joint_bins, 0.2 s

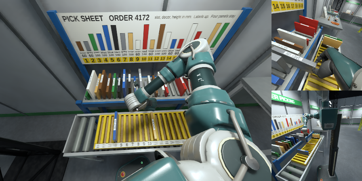R joints 92 43 -133 124 -121 98 32, 391 -264 998, 38 -16 -91, -40 -92 -1, 6, tips 16 32 124, 16 59 125, 7 45 63, -10 42 56, -22 41 51. Torso joints 864. Base. Head -26 52. Camera 121 -37 1578, 55 -27 -79, -44 -90 0

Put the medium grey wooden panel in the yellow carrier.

128 129 128 129 128 127 127 0 128 125 129 127 131 129 128 128 128 128 128 128 128 128 128 128 128 128 128 128 128
